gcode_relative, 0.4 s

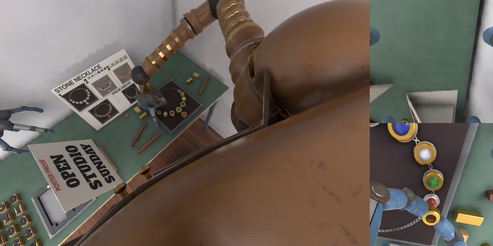R 546 -149 56, 0 -1 -100, 42 91 -1, 18, tips 0 -19 162, 116 0 176, 0 19 161, -116 0 177. L 737 418 167, 2 -20 -98, 68 72 -14, 190, tips 0 105 179, 105 0 179, 0 -105 179, -105 0 179. Base. Camera 85 -34 812, 31 -25 -92, -61 -79 0

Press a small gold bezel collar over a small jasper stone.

T1 G91 G1 X-0.5 Y-0.4 Z-9.2 A0.0 B0.0 C0.0 S4.2
T1 M100 (thumb) 0.0 -5.1 3.0
T1 M100 (index) 0.1 0.0 0.5
T1 M100 (middle) 0.0 8.2 5.2
T1 M100 (ring) -0.1 0.0 0.1
T2 G91 G1 X0.0 Y0.0 Z0.0 A0.0 B0.0 C0.0 S190.1
